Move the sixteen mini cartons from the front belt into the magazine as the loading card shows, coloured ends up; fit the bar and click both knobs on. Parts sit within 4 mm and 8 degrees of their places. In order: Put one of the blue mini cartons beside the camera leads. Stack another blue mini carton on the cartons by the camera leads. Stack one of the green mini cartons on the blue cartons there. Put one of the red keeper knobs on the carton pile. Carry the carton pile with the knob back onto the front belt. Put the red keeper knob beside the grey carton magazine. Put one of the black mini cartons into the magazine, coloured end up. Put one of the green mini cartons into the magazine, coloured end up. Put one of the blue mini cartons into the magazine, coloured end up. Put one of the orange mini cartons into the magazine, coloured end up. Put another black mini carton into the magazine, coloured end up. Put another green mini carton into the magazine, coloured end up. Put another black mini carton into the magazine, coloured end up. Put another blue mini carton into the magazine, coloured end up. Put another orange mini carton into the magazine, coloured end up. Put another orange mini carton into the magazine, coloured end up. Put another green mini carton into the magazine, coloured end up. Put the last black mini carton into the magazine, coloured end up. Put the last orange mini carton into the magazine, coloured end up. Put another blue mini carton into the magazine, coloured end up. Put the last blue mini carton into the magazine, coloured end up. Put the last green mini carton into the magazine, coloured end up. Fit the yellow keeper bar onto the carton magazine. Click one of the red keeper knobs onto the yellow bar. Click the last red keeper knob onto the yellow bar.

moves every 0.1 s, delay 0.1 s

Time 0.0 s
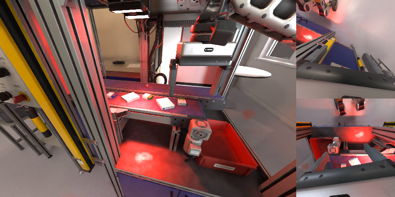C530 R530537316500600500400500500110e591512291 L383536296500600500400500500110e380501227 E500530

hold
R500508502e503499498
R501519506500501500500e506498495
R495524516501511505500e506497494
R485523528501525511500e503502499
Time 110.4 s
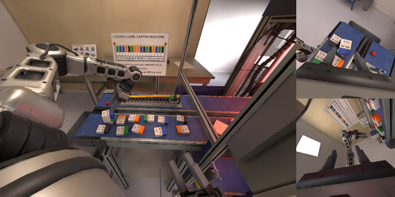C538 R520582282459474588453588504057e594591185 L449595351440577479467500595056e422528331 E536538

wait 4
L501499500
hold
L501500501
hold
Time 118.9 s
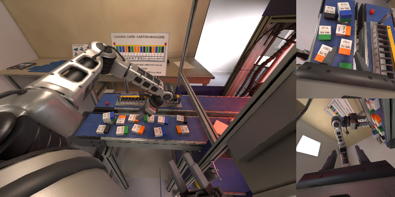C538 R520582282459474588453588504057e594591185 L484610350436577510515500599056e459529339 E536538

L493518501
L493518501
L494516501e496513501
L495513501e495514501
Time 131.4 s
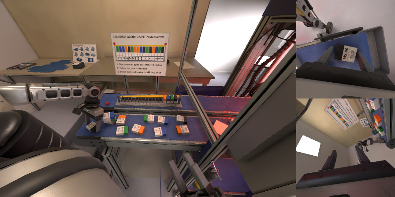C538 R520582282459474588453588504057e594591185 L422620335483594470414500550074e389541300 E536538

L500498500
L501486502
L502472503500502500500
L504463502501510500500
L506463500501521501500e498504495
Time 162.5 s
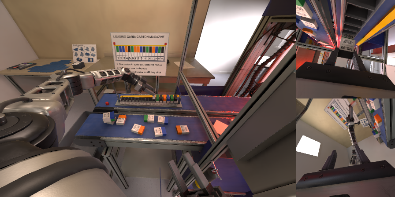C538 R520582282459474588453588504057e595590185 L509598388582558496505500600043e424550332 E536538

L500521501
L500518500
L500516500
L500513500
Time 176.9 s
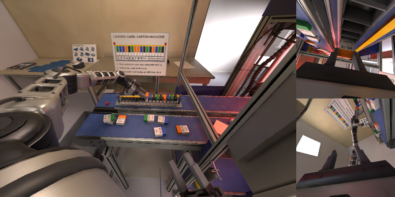C538 R520582282459474588453588504057e595590185 L497606389577564496505500600043e422547331 E536538

L500508500
hold
hold
L500501500500500501514
L500501500500500500513
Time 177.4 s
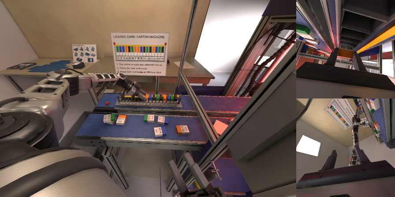C538 R520582282459474588453588504057e595590185 L497609389577564496505500600043e423548331 E536538

L500501500500500500500
hold
L498493500
L493481500
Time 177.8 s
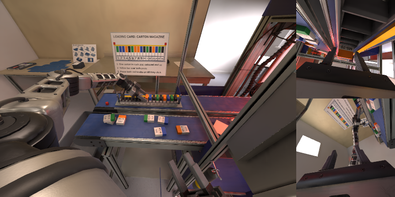C538 R520582282459474588453588504057e595590185 L497609389577564496505500600056e423549331 E536538

L494471496505504501500
L500467488515511501500
L512472478526519502500
L523482470535525503500
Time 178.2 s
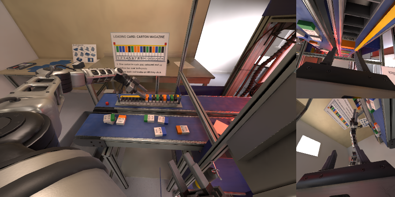C538 R520582282459474588453588504057e595590185 L495599386576565497512490599056e417544329 E536538

L530490466540530503500
L531494465542532502500
L530496465542532502500
L528498465542532502500
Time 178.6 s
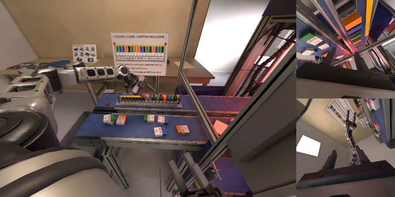C538 R520582282459474588453588504057e595590185 L507593373573568504549443566056e412542326 E536538

L527500466541533501500
L526502466540533501500e504499503
L525504466540533501500
L524506466540534501500
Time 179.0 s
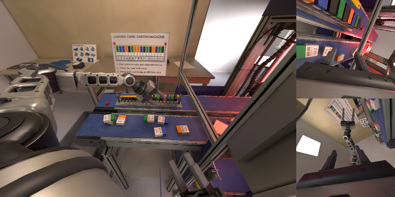C538 R520582282459474588453588504057e595590185 L518593358575565510566425494056e412542326 E536538

L522509467540534501500
L520511467540535501500
L519512467539535502500
L517514468538534502500
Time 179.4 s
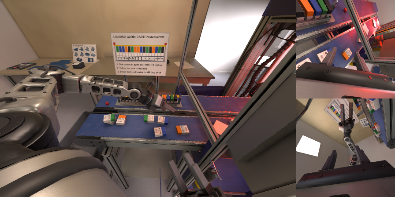C538 R520582282459474588453588504057e595590185 L528596344579561508545452425056e416544328 E536538

L516519473532529501500
L514526481523522501500
L510526489513513501500
L506519495505505500500
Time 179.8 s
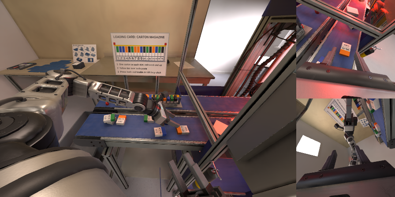C538 R520582282459474588453588504057e595590185 L535605332580560503507495400056e423549331 E536538

L502511499
hold
hold
L500500500
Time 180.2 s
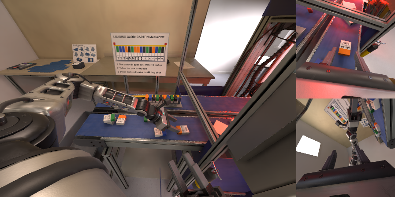C538 R520582282459474588453588504057e595590185 L536610331580560502503500400056e425552332 E536538

hold
L503505500
L508514500
L512521501501500500500
L513521501
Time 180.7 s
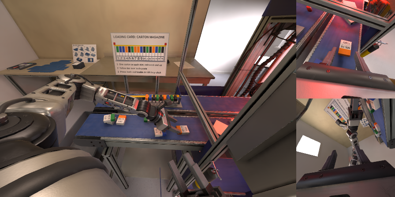C538 R520582282459474588453588504057e595590185 L538613331580560502503499400056e427553332 E536538

L509515500
L504507500
hold
hold
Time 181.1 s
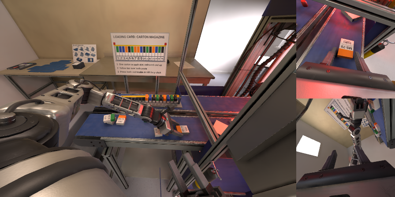C538 R520582282459474588453588504057e595590185 L542619331580560502503500400056e431558332 E536538

L500500500500500500484
hold
L500500500
hold
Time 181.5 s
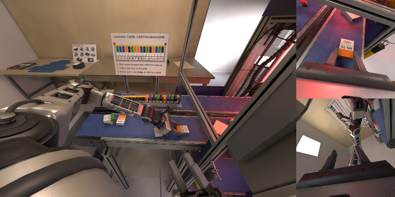C538 R520582282459474588453588504057e595590185 L542619331580560502503500400043e431559332 E536538

L500500500500500500495
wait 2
L500486500
L499472502498498501500
L493464510489488501500
L485465520479476501500
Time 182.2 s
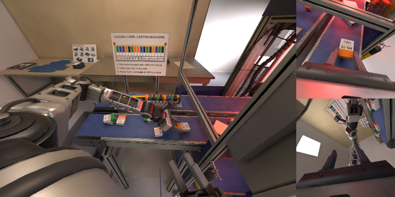C538 R520582282459474588453588504057e595590185 L541612332579561503506497400043e430555333 E536538

L478469528471467500500
L474475532467462500500
L471480534464460501500
L470482535463460501500
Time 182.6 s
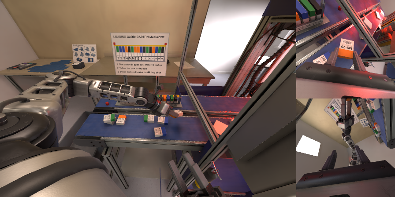C538 R520582282459474588453588504057e595590185 L532599344575565514551458425043e421549330 E536538

L469484535464460500500
L469485535464460500500
L468487535463460500500
L468488535463461499500
